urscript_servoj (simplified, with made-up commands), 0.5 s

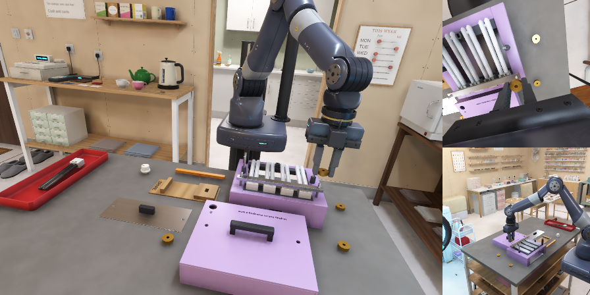R joints -27 45 72 0 63 -152, 522 237 1020, -1 -1 -100, 1 100 -1, 25. Torso joints 591. Base. Camera 1094 84 1290, -91 -16 -39, -20 98 6
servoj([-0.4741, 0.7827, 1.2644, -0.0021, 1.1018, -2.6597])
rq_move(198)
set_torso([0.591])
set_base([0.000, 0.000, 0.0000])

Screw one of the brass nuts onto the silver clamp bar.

servoj([-0.4730, 0.8095, 1.2789, -0.0022, 1.0590, -2.6607])
rq_move(211)
